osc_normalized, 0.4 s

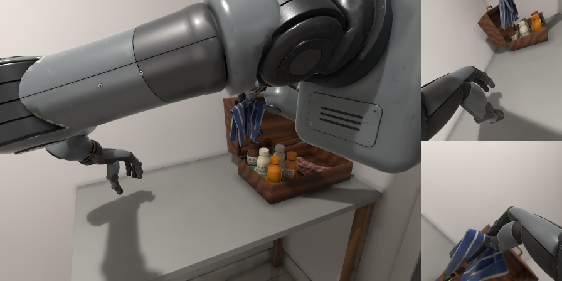R 492 -79 312, 49 -21 -84, 86 -4 51, 0, tips 14 38 124, 24 52 125, 6 53 126, -13 48 121. L 557 302 128, -1 -17 -99, -48 87 -14, 56, tips 17 -10 124, 27 -83 125, 6 -83 125, -16 -83 121. Camera -134 461 537, 77 -50 -40, -56 -83 -3

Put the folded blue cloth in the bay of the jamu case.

[-0.026, -0.603, -0.002, 0.036, 0.262, -0.227, 1.00, 0.000, 0.000, 0.000, 0.000, 0.000, 0.000, 0.000, 0.000, 0.000, 0.000, 0.000, 0.000, 0.000, 0.000, 0.000, 0.000, 0.000, 0.000, -0.18, 0.000, 0.000, 0.000, 0.000, 0.000, 0.000, 0.000, 0.000, 0.000, 0.000, 0.000, 0.000]
